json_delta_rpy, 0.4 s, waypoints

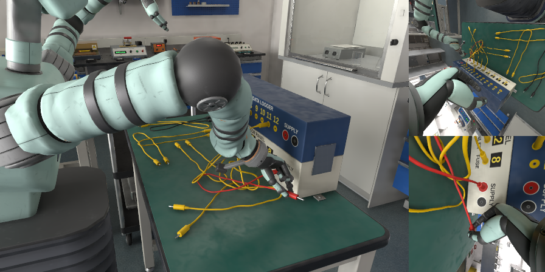R 608 -231 54, 29 -58 -76, 89 46 -1, 2, tips 13 30 104, 13 51 105, 6 38 53. L 462 349 402, 64 28 -71, 0 93 37, 8, tips 12 -25 104, 13 -54 105, 6 -37 63. Base. Camera 218 -733 458, 31 87 -39, 94 -34 -1

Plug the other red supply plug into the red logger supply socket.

{"right": {"position": {"x": -17.1, "y": 16.8, "z": 35.7}, "rotation": {"roll": 0.4, "pitch": -0.9, "yaw": 14.2}, "grip": 0.00, "thumb": {"thumb_x": 0.6, "thumb_y": 5.0, "thumb_z": -1.2}, "index": {"index_x": 0.8, "index_y": -5.4, "index_z": -1.4}, "middle": {"middle_x": 0.0, "middle_y": 0.0, "middle_z": 1.0}}, "left": {"position": {"x": 0.3, "y": -0.4, "z": -0.1}, "grip": 0.11, "thumb": {"thumb_x": 0.0, "thumb_y": 0.6, "thumb_z": 0.4}, "index": {"index_x": -0.2, "index_y": 0.3, "index_z": 0.2}, "middle": {"middle_x": 0.1, "middle_y": 0.4, "middle_z": -1.6}}, "base": {"forward": 0.0, "left": 0.1, "turn_left": 0.0}}
